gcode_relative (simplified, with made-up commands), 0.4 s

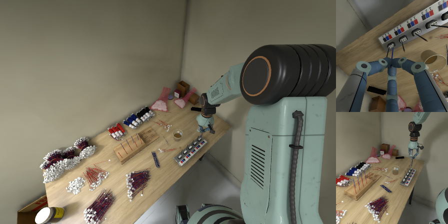R 447 -26 155, -2 -6 -100, 38 92 -7, 0, tips 0 -9 146, 5 3 144, -5 3 145. Base. Camera 50 206 796, 65 -3 -76, -5 -100 0

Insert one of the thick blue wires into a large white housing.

G91 G1 X3.5 Y-5.5 Z-9.8 A-0.7 B-2.8 C0.0 S0.0
